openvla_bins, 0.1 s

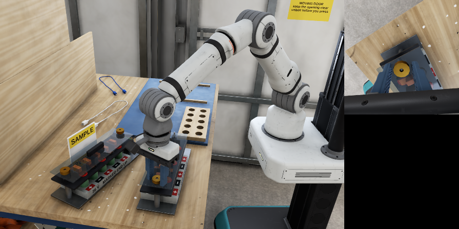R -42 174 857, -3 88 47, -82 -29 50, 35. Camera 667, 2 -88 -47

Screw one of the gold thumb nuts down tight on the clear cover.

128 128 128 129 93 109 80
